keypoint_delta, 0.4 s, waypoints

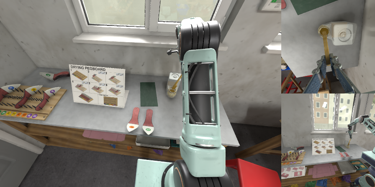R 299 504 636, 28 96 -1, 4 0 100, 13. Base. Head 6 49. Camera 756, 0 75 66, 100 0 0

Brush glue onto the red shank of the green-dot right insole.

R496495500503499505503498496 E499500
